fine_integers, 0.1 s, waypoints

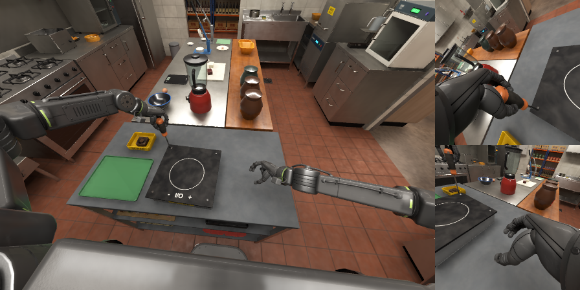R 417 -117 173, -10 51 -85, 98 21 1, 44, tips 13 11 105, 20 68 105, 6 68 105, -8 34 55, -18 33 50. L 583 312 257, -2 3 -100, -82 57 3, 25, tips 13 -19 104, 21 -56 105, 5 -58 106, -9 -36 47, -18 -35 43. Base. Head 6 51. Camera 129 9 724, 62 6 -78, 10 -99 0
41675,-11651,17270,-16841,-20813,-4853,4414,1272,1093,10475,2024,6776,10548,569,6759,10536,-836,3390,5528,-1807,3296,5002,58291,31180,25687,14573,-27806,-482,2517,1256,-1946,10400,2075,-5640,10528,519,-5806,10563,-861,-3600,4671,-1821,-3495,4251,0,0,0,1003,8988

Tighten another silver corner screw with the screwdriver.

41702,-11703,17259,-16835,-20802,-4867,4475,1199,1080,10476,2021,6782,10546,572,6759,10537,-846,3392,5448,-1787,3296,5014,58242,30778,25907,19009,-24976,-141,1024,1465,-3938,9798,1934,-4784,10313,415,-4883,10253,-871,-3613,4646,-1759,-3404,4333,8,-76,0,1000,8989
